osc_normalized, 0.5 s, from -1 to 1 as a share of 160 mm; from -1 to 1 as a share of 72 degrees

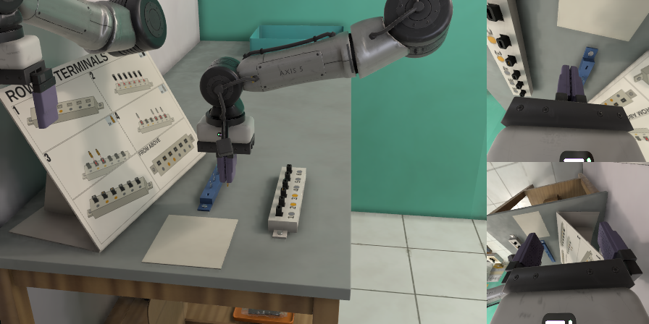R 507 -246 265, 0 0 -100, 0 -100 0, 94. L 258 -3 70, 0 0 -100, 0 -100 0, 1. Camera 1155 193 519, -89 -16 -42, -17 99 -2

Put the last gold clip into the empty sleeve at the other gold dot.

[0.000, 0.000, 0.000, 0.000, 0.000, 0.000, -1.00, 0.109, 0.533, 0.006, 0.000, 0.000, 0.000, 1.00]
